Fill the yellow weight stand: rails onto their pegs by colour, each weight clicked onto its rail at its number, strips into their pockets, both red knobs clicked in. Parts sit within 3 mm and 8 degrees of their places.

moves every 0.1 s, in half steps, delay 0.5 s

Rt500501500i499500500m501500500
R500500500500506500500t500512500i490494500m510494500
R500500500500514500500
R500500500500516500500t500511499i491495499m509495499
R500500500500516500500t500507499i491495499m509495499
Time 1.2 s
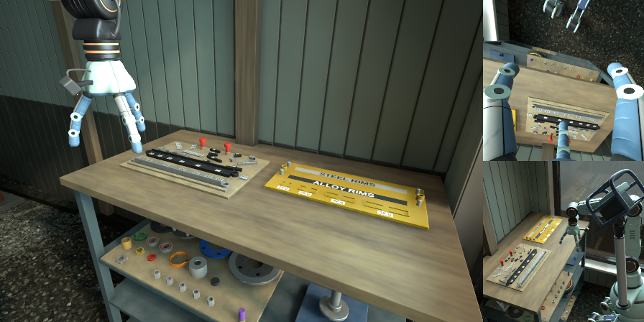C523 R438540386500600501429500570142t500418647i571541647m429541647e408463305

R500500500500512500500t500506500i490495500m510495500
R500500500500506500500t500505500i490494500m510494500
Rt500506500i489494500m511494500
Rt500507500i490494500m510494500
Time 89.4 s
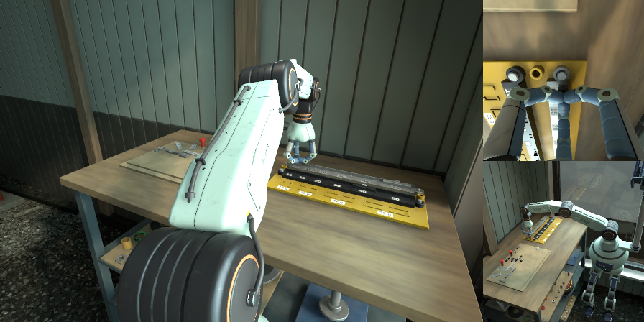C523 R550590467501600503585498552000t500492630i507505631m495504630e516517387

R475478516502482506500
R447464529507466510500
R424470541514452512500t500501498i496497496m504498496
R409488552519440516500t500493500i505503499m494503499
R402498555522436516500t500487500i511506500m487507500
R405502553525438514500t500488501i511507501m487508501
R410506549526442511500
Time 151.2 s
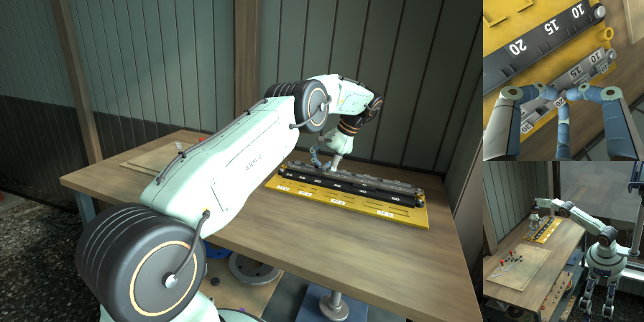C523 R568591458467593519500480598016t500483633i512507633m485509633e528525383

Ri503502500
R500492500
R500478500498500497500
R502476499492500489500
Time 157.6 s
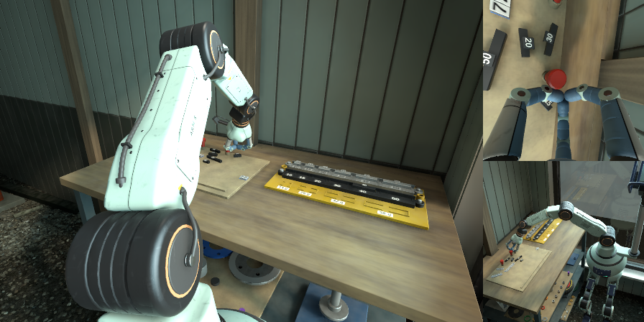C523 R495588501488583555576472559003t500492633i509505633m491505633e479501391

Ri496497497
R500500497t500505496i494496495m507495494
R503500488t500508494i491494492m510494491
R505500476t500509493i490493491m511493490
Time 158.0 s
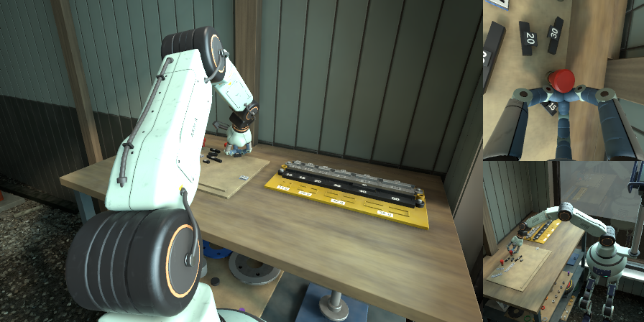C523 R495593501488583555576472559000t500493634i507504634m493504635e479503392

R506500471i490494492m511493491
R506498471t500506496i493495495m508494494
R506500471t500505497i494496496m507495495
R506500471i495497497m506496496
R506500471
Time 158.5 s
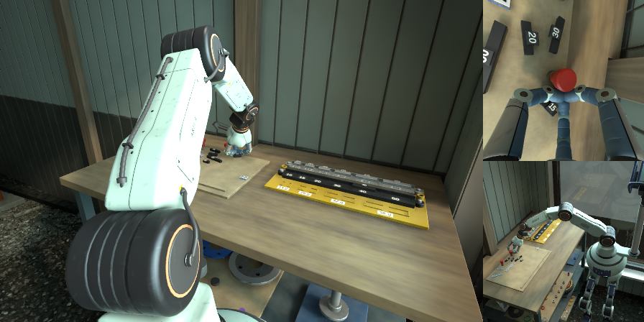C523 R495593500488583555576472559000t500494633i507504633m494504634e479502392

R506498471t500505497
R506500471
R506502471
R506500471
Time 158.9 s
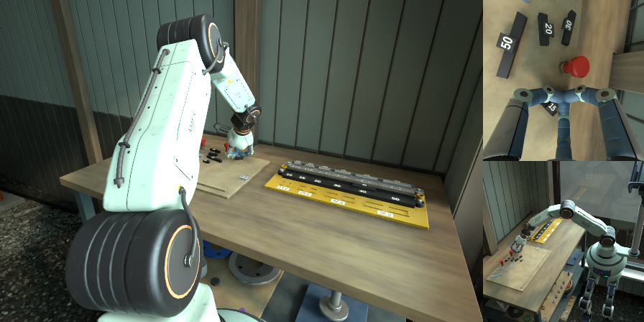C523 R497593494488582555576472559000t500495633i506504633m494504634e479498389

R506500471
R506500471
R506500471
R506500471
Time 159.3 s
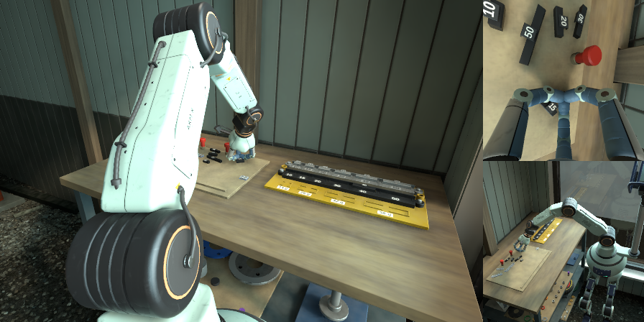C523 R498593487488582555576472559000t500495633i507505633m494504634e478494385

R507500472
R506500471
R506500471
R506500471
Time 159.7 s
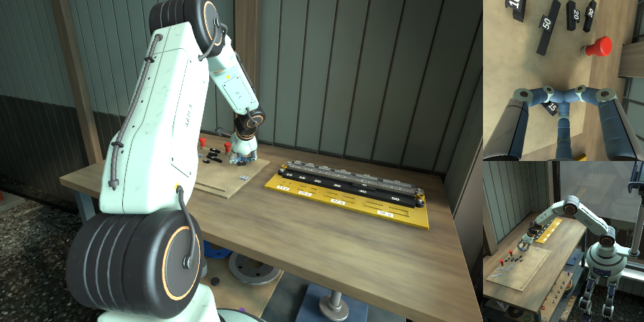C523 R500593481488582555576472559000t500495633i507505633m494504634e478490382

R507500470
R506500471
R505498474
R504486482
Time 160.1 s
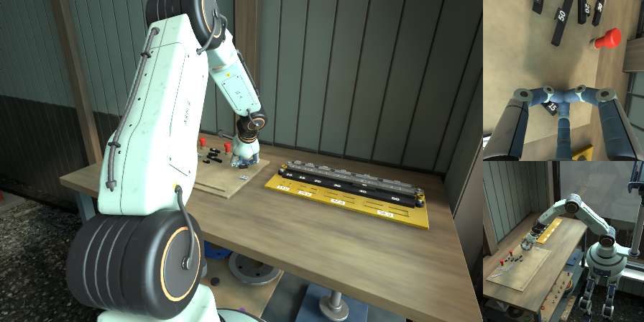C523 R501593474488582555576472559000t500495633i507505633m494504634e478487379

R503472488
R504470482i495496496
R505476476t500506496i494496495m507495494
R504486485i493495494m508494493
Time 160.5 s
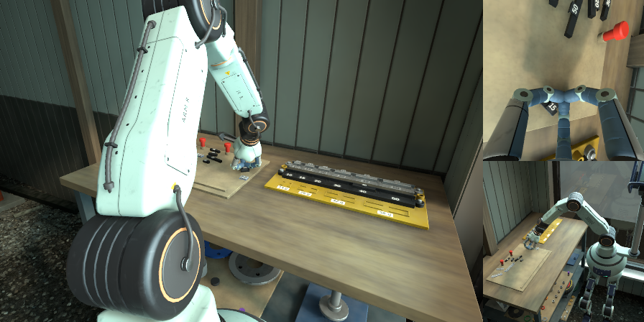C523 R502593468488582555576472559000t500495633i507505633m494504634e478484376

Rt500507495
Rt500501497i497498496m504497495
Rt500492499i505502499m495502498
Rt500485500i511506500m489506499
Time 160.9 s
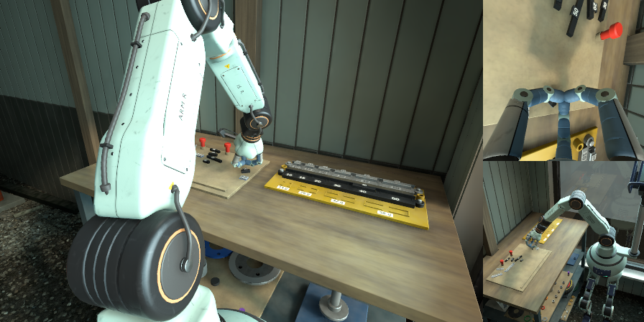C523 R503588464488582555576472559000t500494634i507504633m494504634e478481371

Ri511506501m489506500
Rt500491500m491505501
hold
hold
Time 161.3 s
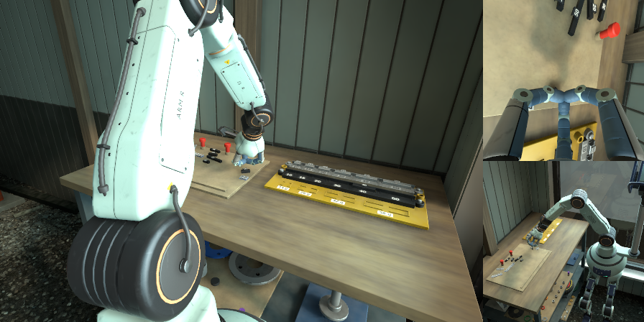C523 R504586462488582555576472559000t500494633i507504633m494504634e477480370

hold
hold
hold
hold
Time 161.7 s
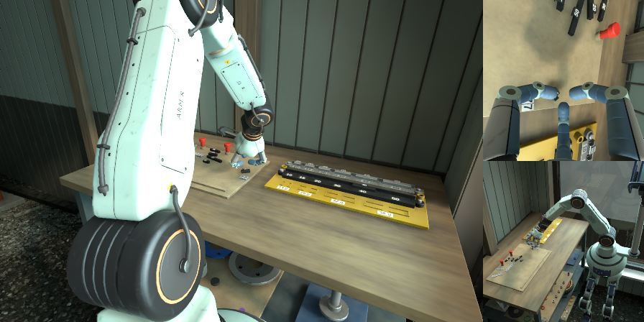C523 R504586462488582555576472559023t500480633i517510633m484510633e477480370

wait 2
R500498500495490496500
R498496501492478493500
R498498501489464488500
R497500500487452485500
R497502500487444485500
R497504500486440488500
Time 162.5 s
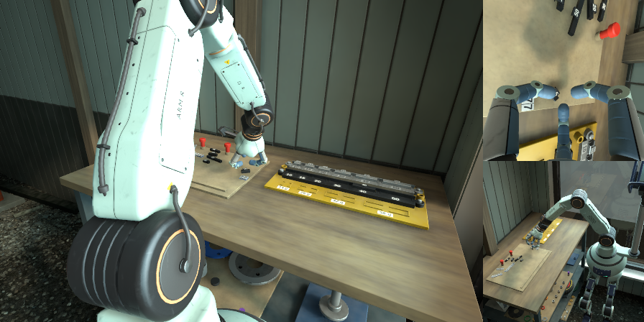C523 R504586462488582555576472559026t500479632i518510633m482511633e477480370

R498504501488438491500
R498504501488436494500
R498504501490434497500
R498504501493434500500
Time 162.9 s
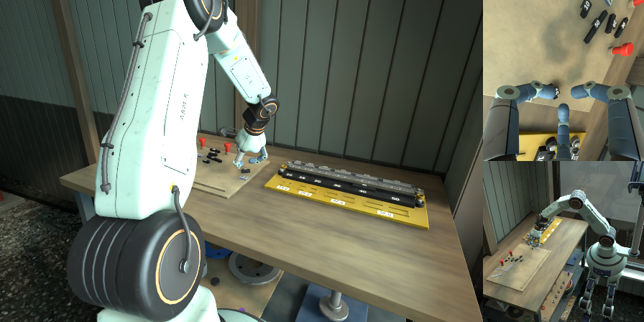C523 R503586461481589542550472582026t500479632i518510633m482511633e479482372

R497504500494436502500
R496504501495438506500
R497504502497442510500
R498504501497448510500
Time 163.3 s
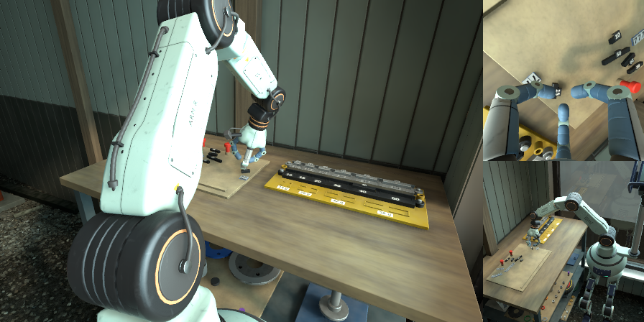C523 R503587461473593525511477597026t500479632i518510633m482511633e483487378

R497502500499460508500
R497502500500474507500
R500502500499486506500
hold
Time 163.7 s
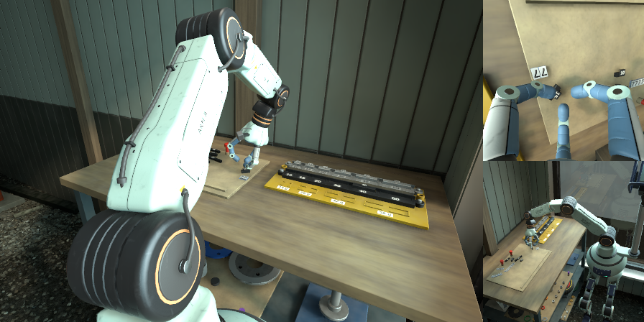C523 R502588460463593502458481589026t500479632i518510633m482511633e488496386

hold
hold
hold
R502516499502502499500
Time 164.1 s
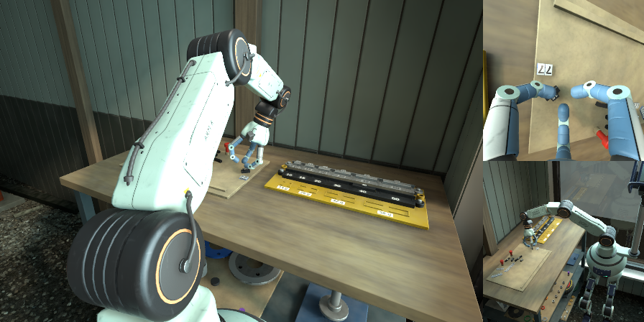C523 R501588460459591491437479575026t500479632i518510633m482511633e492504391

R503530498
R503532498
R502524499
R500512500
hold
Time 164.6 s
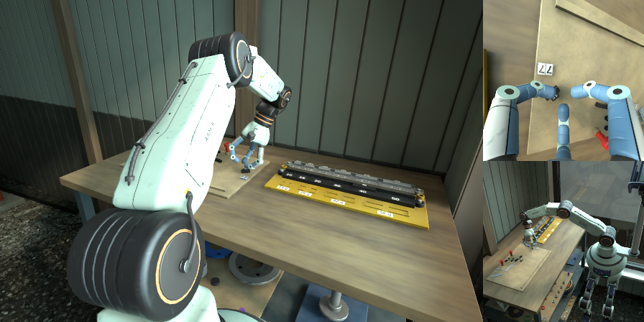C523 R501589460458590490436479574026t500479632i518510633m482511633e492505392

hold
Rt500505501i495497500m504497500
hold
Rt500505500m504497500
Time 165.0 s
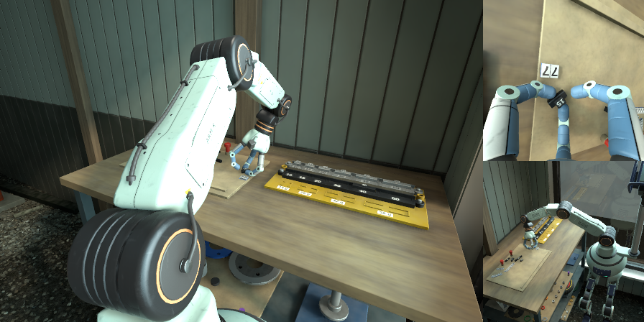C523 R502595459459591491437479574026t500479632i518510633m482511633e493507392

Rt500499500i495497500m500499500
Ri495497500m499500500
Ri495497500
Ri495497499
Ri499499499m500499500
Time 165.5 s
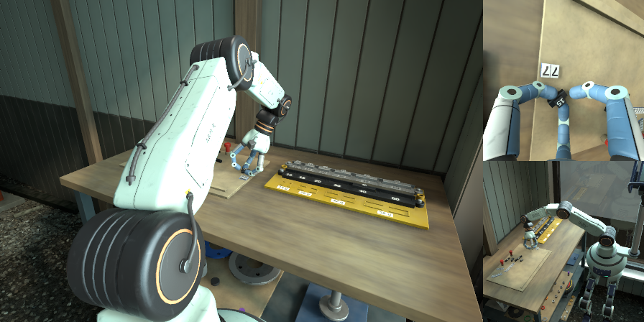C523 R502595459459591491437479575022t500481633i516509633m483510633e493507392

Rt500502499i497498497m503498498
hold
R500492500i497499498
R500472500
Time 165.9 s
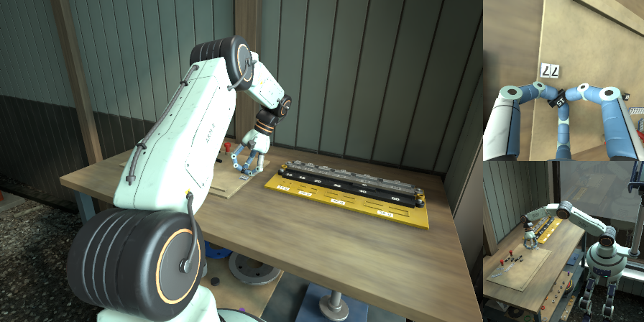C523 R502595459459591491437479574016t500482632i510506633m484509632e492507392

R516456495500508497500
R545452487500520497500t500502499i498499499
R575462477500532497500
R599482472500544497500
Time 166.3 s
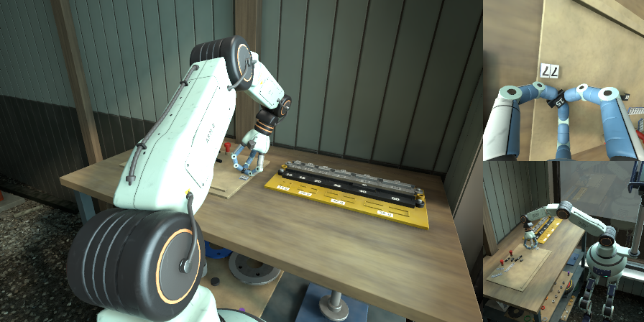C523 R502595459459591491437479574015t500482632i509505632m485509632e492507392

R609494469500550497500
R611498468500550500500
R607500470500548500500
R595502474501542502500
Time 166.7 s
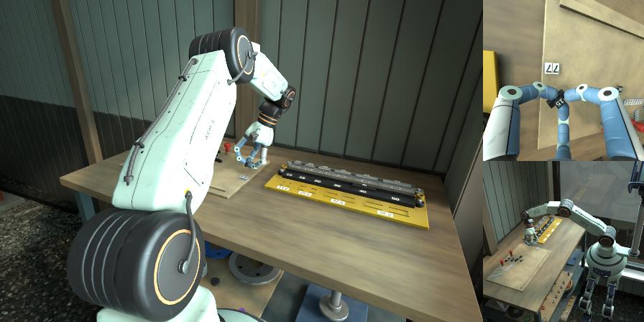C523 R506587458459591494442479579014t500482632i509505632m485509632e494502389

R576506479501534502500
R553512484501524502500
R531510492501514502500
R512504496500506500500
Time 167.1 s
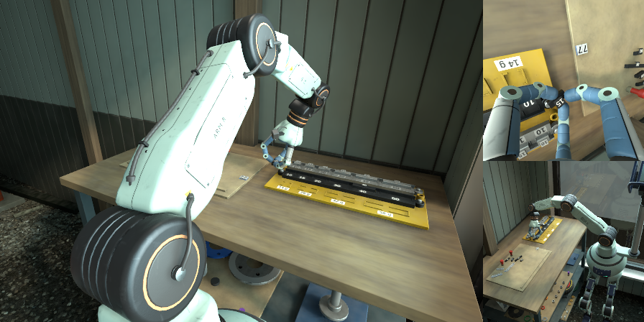C523 R530584452461592509473479594014t500482632i509505633m485509632e504499382

hold
R500500500
hold
hold
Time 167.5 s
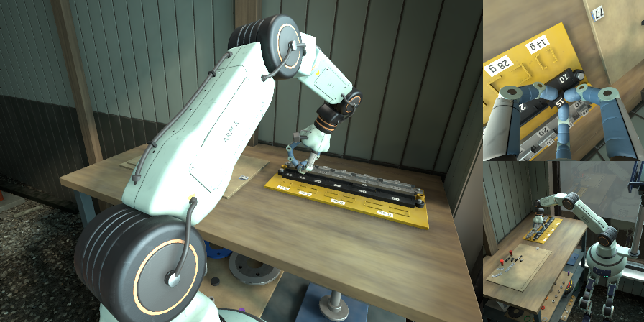C523 R547586448463591520499478598014t500482632i509505633m485509632e512499378

hold
R501506504495500504500
R502512506492502509500
R504512505493502508500
hold
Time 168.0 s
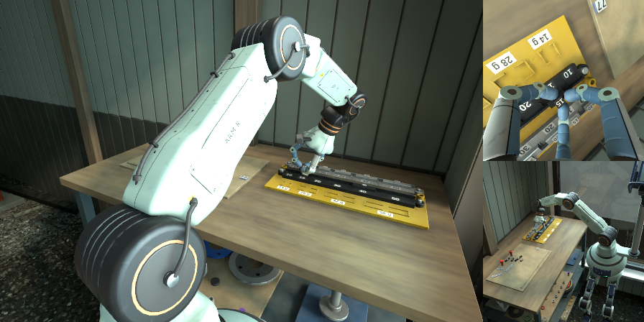C523 R549586448463591521502478598014t500482632i509505633m485509632e513500378

hold
hold
hold
hold
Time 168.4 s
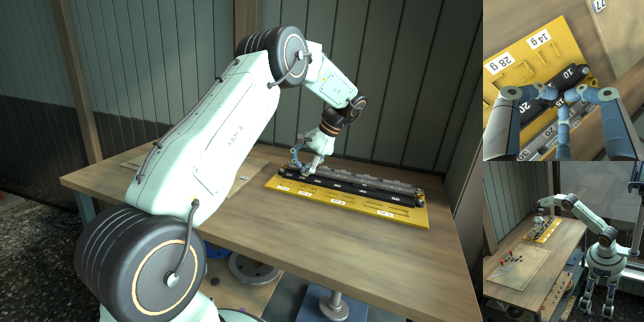C523 R549588448460590517503483598014t500482632i509505633m485509632e515503379

hold
R499504498
R499510498
R500514500
R500514500
hold
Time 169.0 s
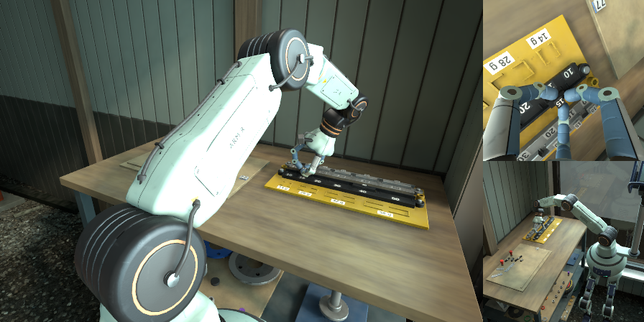C523 R549588448460590517504483598014t500482632i509505633m485509632e516504380

hold
hold
hold
hold
